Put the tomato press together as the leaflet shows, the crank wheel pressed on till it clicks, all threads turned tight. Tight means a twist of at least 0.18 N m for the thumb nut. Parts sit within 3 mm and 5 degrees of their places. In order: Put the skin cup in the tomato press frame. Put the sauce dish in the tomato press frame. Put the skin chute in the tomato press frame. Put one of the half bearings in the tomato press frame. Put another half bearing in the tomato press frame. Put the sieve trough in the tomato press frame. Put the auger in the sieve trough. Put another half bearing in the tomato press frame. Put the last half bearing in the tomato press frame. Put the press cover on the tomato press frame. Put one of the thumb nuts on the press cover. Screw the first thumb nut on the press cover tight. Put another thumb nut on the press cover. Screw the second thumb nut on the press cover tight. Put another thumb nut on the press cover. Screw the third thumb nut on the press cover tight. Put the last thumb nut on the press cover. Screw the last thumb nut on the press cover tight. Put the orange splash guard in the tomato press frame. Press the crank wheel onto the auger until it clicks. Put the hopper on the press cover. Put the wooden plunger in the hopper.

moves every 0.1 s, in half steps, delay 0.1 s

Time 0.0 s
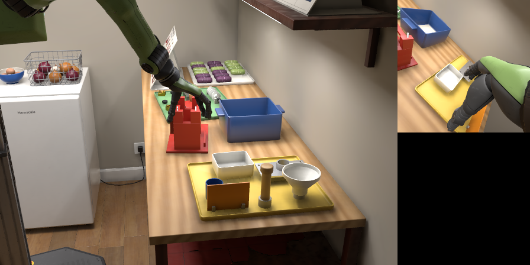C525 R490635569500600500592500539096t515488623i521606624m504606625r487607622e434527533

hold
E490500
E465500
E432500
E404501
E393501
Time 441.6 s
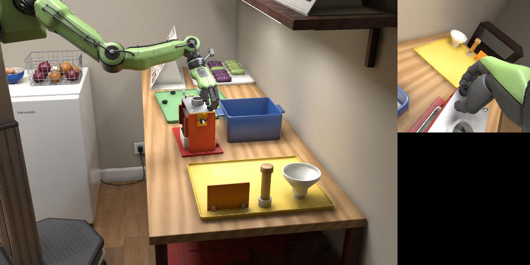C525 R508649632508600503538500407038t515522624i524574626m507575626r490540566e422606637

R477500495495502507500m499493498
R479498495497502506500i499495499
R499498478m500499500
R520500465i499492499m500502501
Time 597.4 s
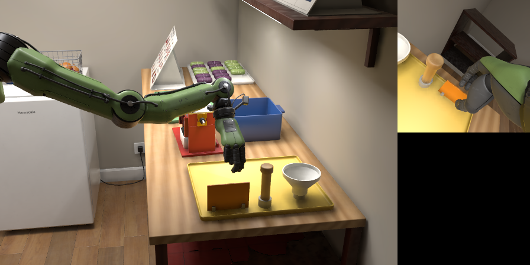C525 R522664535497600500520501402029t515525624i523569625m506569625r490540566e449615533

R485514470496512507500
hold
hold
hold
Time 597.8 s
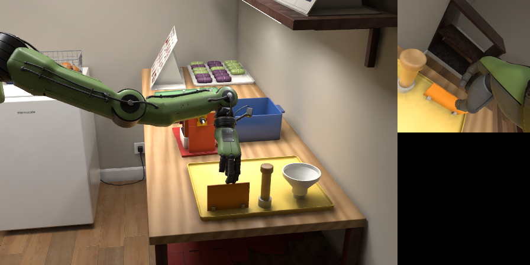C525 R520666530492600498513499401029t515525624i523569625m506569625r490540566e449615533

R498500501500500500500
R500504500
R503518503502500499500
R505532505503500497500
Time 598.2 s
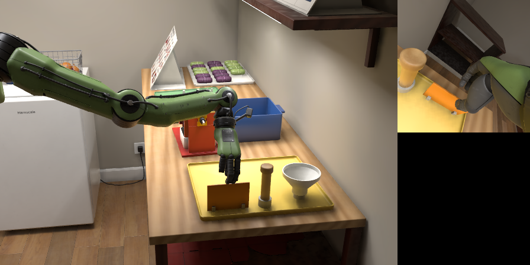C525 R520668530492600499513500401029t515525624i523569625m506569625r490540566e449615534

R503536505503498497500
R501530502
R500516500
hold
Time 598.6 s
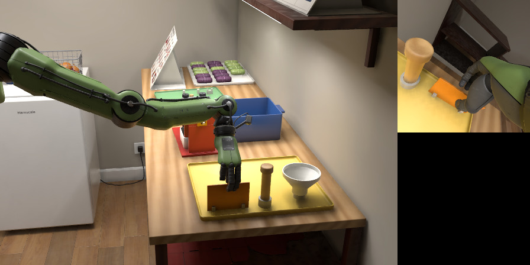C525 R521674531494600500514501401029t515525624i523569625m506569625r490540566e449616535

R500500500
hold
Rt500504500i500497500m500496500
Rt500505500m500495500
Ri500497500m500495500
Rt500504500i500497500m500495500
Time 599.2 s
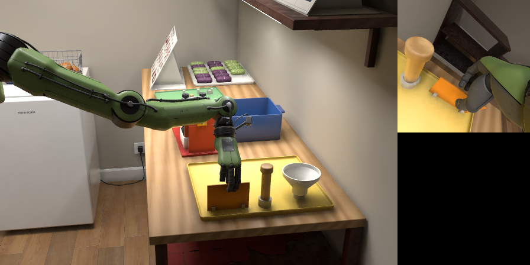C525 R521674531494600500514501401022t515529624i523566625m506566625r490540566e449616535

Rt500503500i500497500m500495500
Rt500503500i500497500m500495500
Rt500503500i500496500m500495500
Rt500503500m500495500
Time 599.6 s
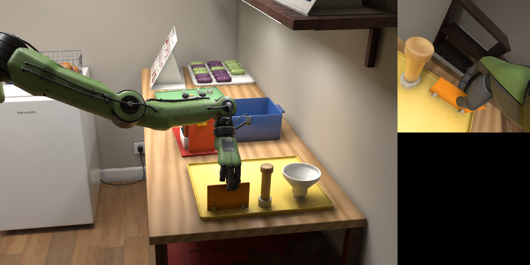C525 R521674531494600500514501401014t515532624i523563625m506560625r490540566e449616535

Rt500504500i500496500m500495500
Rt500504500i500496500m500495500
Rt500504500i500496500m500495500
Rt500504500i500496500m500496500
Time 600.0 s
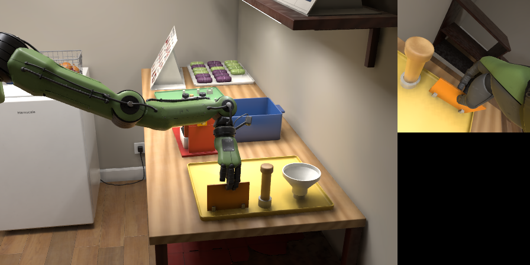C525 R521674531494600500514501401004t515536624i523558625m506554626r490540566e449616535

Rt500499500i500496500m500500499
Ri500496500m500500499
Ri500496500
Rt500505499i500499500m500497499
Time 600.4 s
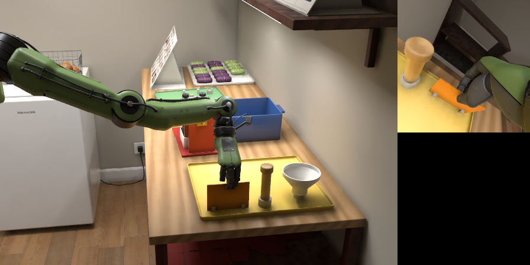C525 R521674531494600500514501401003t515535625i523554625m506554625r490540566e449616535

Rt501514496i499496498m499493497r500500498
Rt502522492i498493496m499490495r500500497
R500498500t502522491i498491495m499489494
R500486500i498490496r500500497
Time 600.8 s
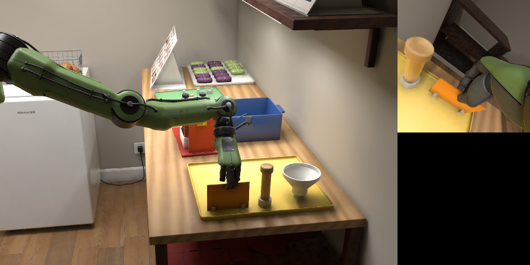C525 R521674531494600500514501401000t515539624i523553624m506553625r490540564e449616535

R500474502r500500497
R500466502500502500500m498488494
R500462502500500502500r500500497
R502456509500496502500
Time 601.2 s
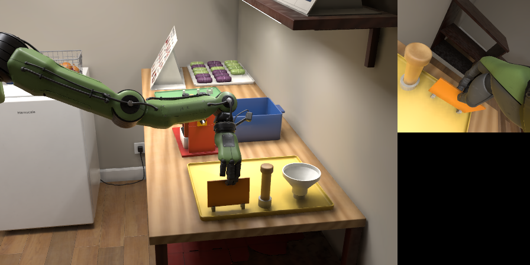C525 R521669531494600500513500401000t515539624i524553625m505552625r490540561e449615534

R502450519502492500500r500501497
R502456542504480501500
R502466562506470501500
R499472572506464501500r500501498
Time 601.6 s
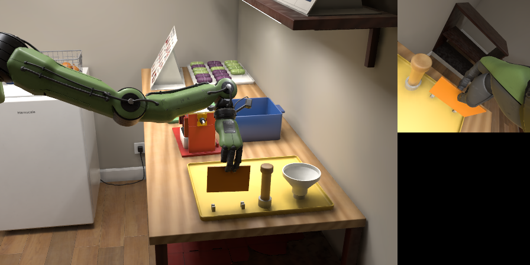C525 R521659537493600500523502403000t515539624i524553625m503551625r490541558e449614534

R499470574506464501500
R497470571506464499500
R495468571506464499500i497490495r500501499
R490466568504464499500
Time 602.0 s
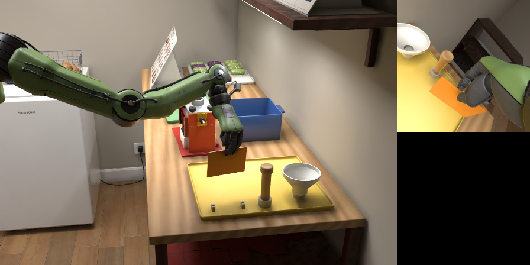C525 R521653552492600502548506412000t515539624i524553625m503551625r490542556e448616537

R488464567504464499500
R486464567504464499500
R485462564503464497500
R481460561503464497500t501521492
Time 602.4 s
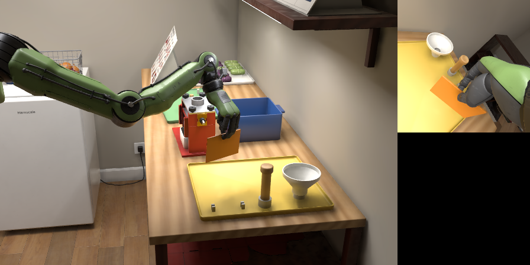C525 R518646566492600503569508428000t515539624i522553625m503551625r490543555e447618541

R477460560501464496500
R475458560501464496500
R474458558501464494500
R471458555501466494500
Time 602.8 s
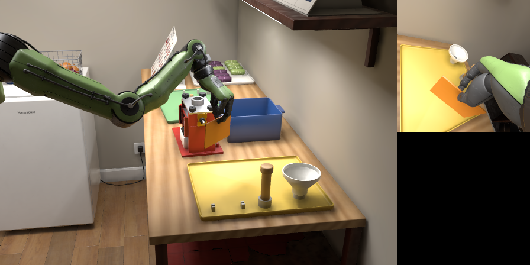C525 R514637578495600502586505449000t514539624i522553625m503551625r490543555e446620544

R469458552499466494500
R468456550500466492500
R464456547498464491500t500521491m502489493
R463456545498464489500
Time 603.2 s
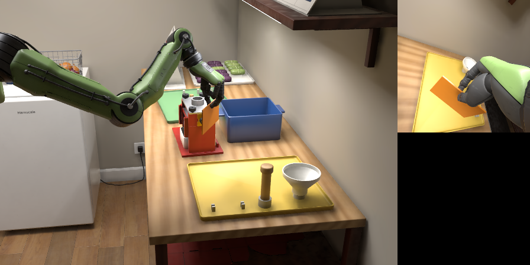C525 R506627590501600500597499476000t514539624i522553625m502551625r490543555e444621547

R464458541498468489500
R476474525499480494500m503488493
hold
R500500502t500521491m502489494
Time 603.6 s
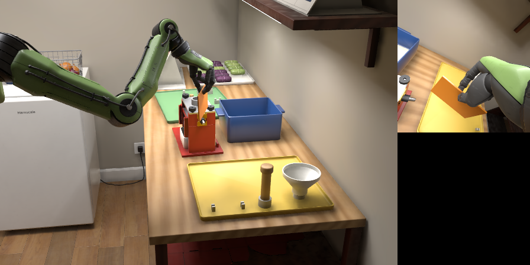C525 R501622595506600500599494491000t514539624i522553625m506551625r490543555e443622549

Rt498521491m498494497
hold
Rm498492496
Rm498490494
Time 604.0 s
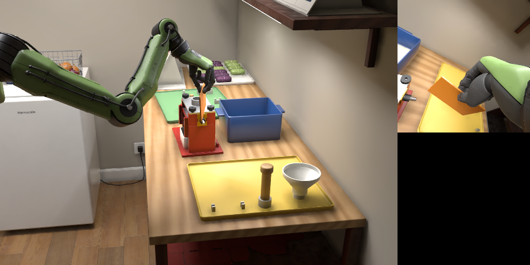C525 R502622596506600500599494491000t514539624i522553624m507553625r490543555e443622550

R500500502
Rm499488493
hold
hold
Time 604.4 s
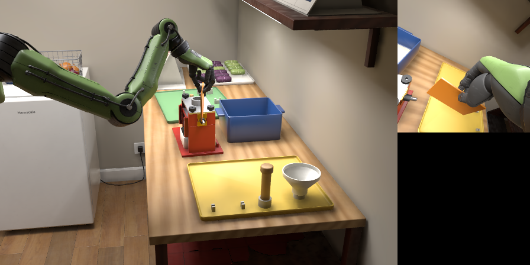C525 R502622596506600500599494491000t513539624i522553624m506553625r490543555e443622550

R498494500
R498484500e500484500
R500468500t501520492e500468500
R500454500e500456500
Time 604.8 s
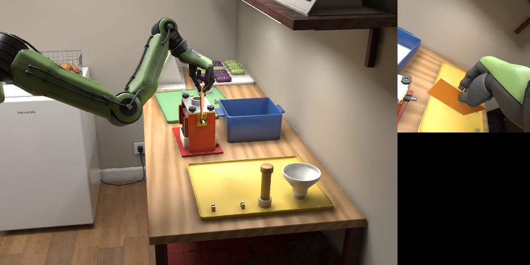C525 R502619596506600500599494491000t513539624i522553624m505553625r490543555e443619550

R498446500e503450503
R498446500e501450502
R500450500e501452502
R500456500e500456502
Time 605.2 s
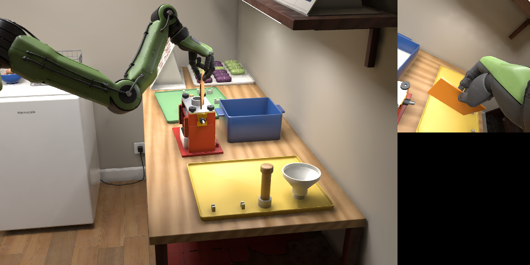C525 R502607596506600500599494491000t513539624i522553624m505553625r490543555e444608550

R500456500e500458500
R498458500e500458500
R498456501e500458500
R500464502e498460500
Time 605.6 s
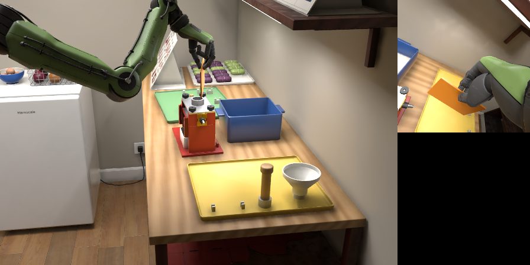C525 R502599596506600500599494491000t513539624i522553624m505553625r490543555e444599550

R500478502e497470497
hold
Ri499491496m500488493
hold
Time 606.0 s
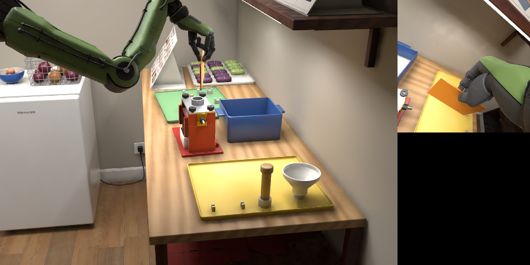C525 R501596596506600500599494491000t513539624i522553624m505553625r490543555e443596550

hold
Rm497489495
B501500501
B504500506
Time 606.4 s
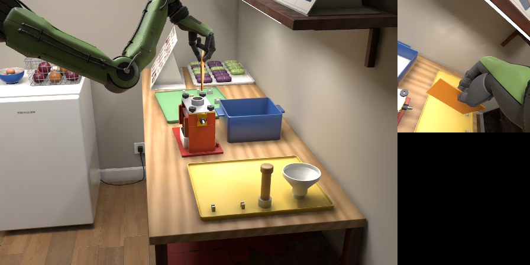C525 R502596596506600500599494491000t514539624i523552624m507553625r490543555e443596550

R500498500m499488493 B508500514
B512500523
B517500530
R498500506 B522501537
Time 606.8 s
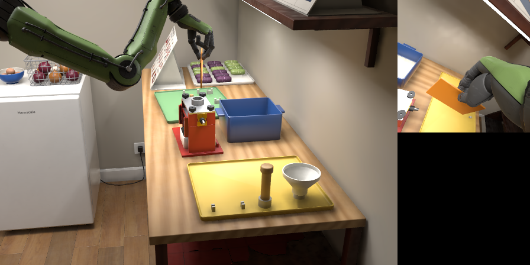C525 R501595607506600501600494495000t514539624i523552624m508552625r490543555e445596561

R499500504 B526501545
Rt501521491i498492497m497489494 B530501551
R499500504 B533502556
B536502563
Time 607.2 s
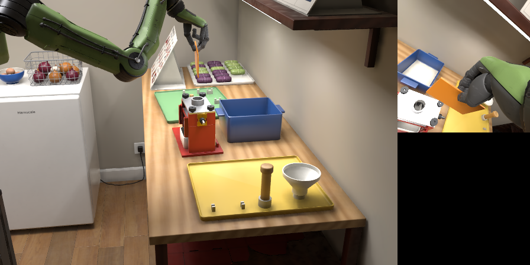C525 R495595640506600502599494509000t515539624i523553624m508552625r490543555e446596588

B539503568
B542503572
R496500502 B545503576
Rm497488493 B547503578
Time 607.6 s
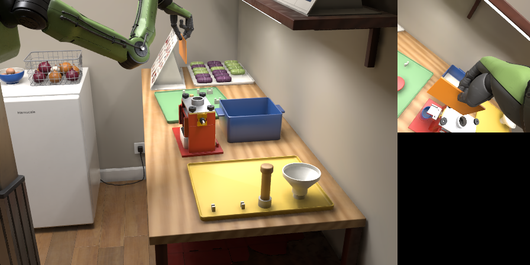C525 R478595688505600503595494529000t515539624i523553625m508552625r490543555e440596628

R498500503 B548504582
B549504585
Rt503520491m502487492 B550504585
R494496500 B551504585
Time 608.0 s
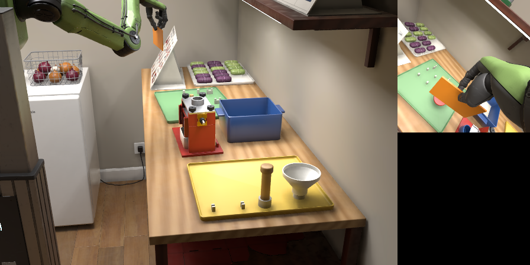C525 R446596739504600504586494552000t514539624i523553625m502551624r490543555e423596672

B550504586
Rt501521492m500489494 B550504585
B548504582
B547504580
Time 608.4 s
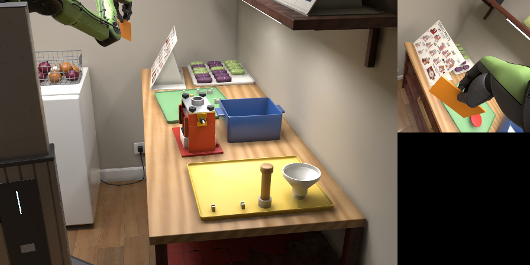C525 R401596782503600505570495571000t515539624i523553625m506551624r490543555e396596711

B546504578
B544504573
B541503568
B538503563
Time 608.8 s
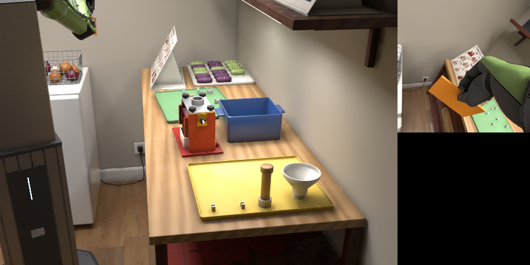C525 R351596810502600505552494585000t515539624i523553625m507552625r490543555e363596739

R501498496 B534503558
B531503553
B527502545
B523502537
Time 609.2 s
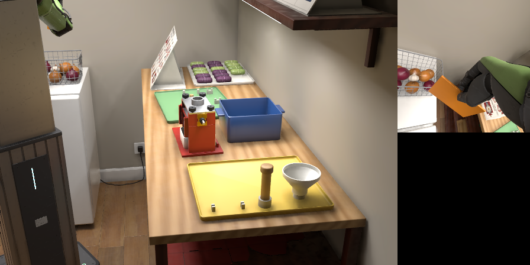C525 R307596823501600506535494593000t515539624i523553625m507552625r490543555e337596755

R502498500 B519502531
R504496498 B515501524
B510501516
R504498498t499521491 B505501509
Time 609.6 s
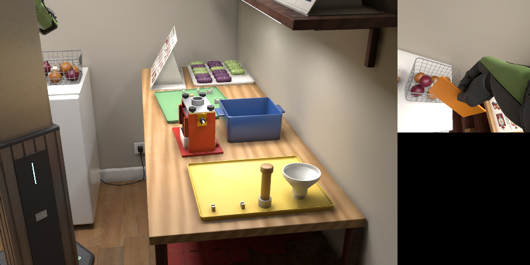C525 R290596827501600506529494596000t515539624i523553625m507552625r490543555e324596761

hold
B500501498
B500501493
B500501486
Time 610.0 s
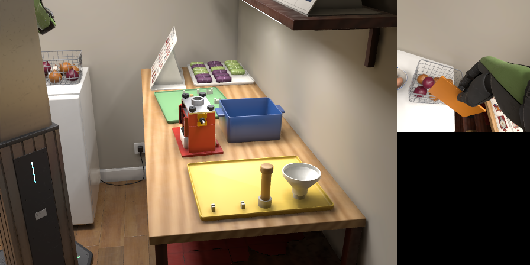C525 R290595827501600506529494596000t515539624i523553625m507552625r490543555e324596761

B500501480
B500501473
B500501467
R504498498 B500501462
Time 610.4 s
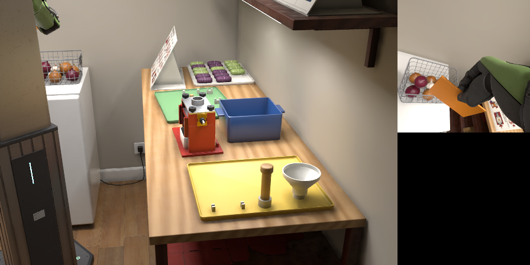C525 R302596828501600506535494594000t515539624i523553625m507552625r490543555e333596760

B500501458
B500501453
B501501447
B501501443
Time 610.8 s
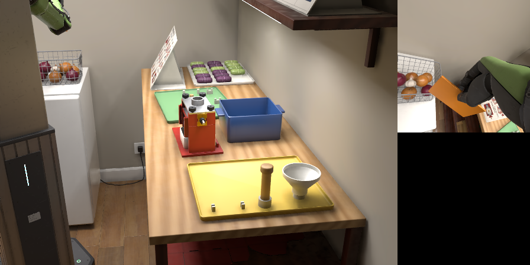C525 R330595827502600505548494587000t515539624i523553625m507552625r490543555e348596755

R502500500500500500500 B501501438
B500501434
B500501431
B500501428
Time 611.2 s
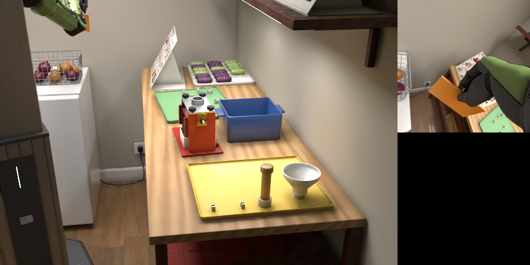C525 R360596822503600505562494578000t515539624i523553625m507552625r490543555e369596746

B501501425
B501501421
R500498500 B501501419
B501502416
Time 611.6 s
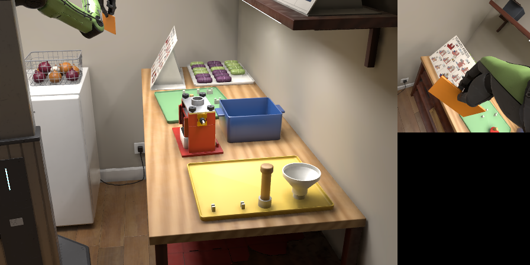C525 R398596806504600504578494562000t515539624i523553625m507552625r490543555e391596730

B501502415
B501502413
B502502412
B502502411
